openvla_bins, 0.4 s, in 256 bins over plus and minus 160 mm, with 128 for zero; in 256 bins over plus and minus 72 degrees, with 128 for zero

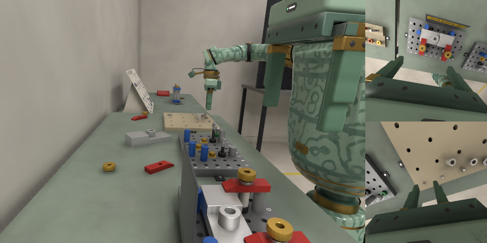R 113 -67 999, -5 97 24, 6 -24 97, 36. L 134 -18 273, -5 96 26, -10 -27 96, 110. Base. Camera 269, 6 -97 -25

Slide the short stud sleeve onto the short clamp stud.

123 118 211 128 135 130 83 128 128 128 128 128 128 255 128 128 128
